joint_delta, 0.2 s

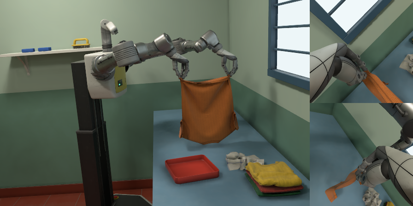R joints 86 72 -64 139 78 -64 51, 525 -112 1236, 0 0 -100, 75 66 -1, 0, tips 18 49 132, 25 58 135, 6 56 134, -11 53 131. L joints 97 24 -75 71 65 -77 68, 796 -52 1234, -1 1 -100, -100 2 1, 0, tips 18 -46 133, 26 -60 135, 6 -59 135, -11 -55 131. Torso joints 819. Base. Camera 776 -1825 1482, -23 95 -22, 97 22 -7

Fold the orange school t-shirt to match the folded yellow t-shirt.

R513534519480564506439500t501510496i498492497m500497498 L532468495442525507476500t501490496i498509497m500504498r500500500 T499 B500500500
